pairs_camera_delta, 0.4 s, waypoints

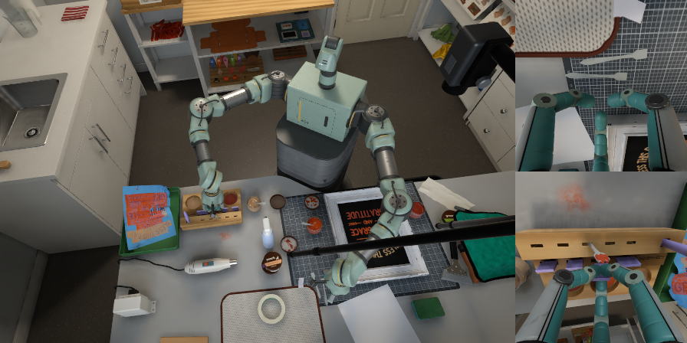R -192 158 1339, -7 54 84, -91 -38 17, 2, tips 0 -8 145, 6 2 146, -10 6 146. L 290 442 1172, 5 52 85, -57 -69 45, 20, tips 0 19 133, 16 -9 132, -15 -9 132. Base. Camera 1280, -7 -53 -84

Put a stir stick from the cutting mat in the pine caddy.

R: position x=+0 y=-1 z=+0 rotation rx=+0.0 ry=+0.1 rz=+0.0 grip=-2 thumb thumb_x=+0 thumb_y=+9 thumb_z=-5 index index_x=-14 index_y=-5 index_z=-8 middle middle_x=+14 middle_y=-9 middle_z=-9 | L: position x=-14 y=+5 z=+0 rotation rx=-0.7 ry=+0.4 rz=-0.8 grip=+1 thumb thumb_x=+0 thumb_y=+0 thumb_z=+0 index index_x=+1 index_y=-1 index_z=+0 middle middle_x=+0 middle_y=+0 middle_z=+0 | base forward=+0 left=+0 turn_left=+0.0
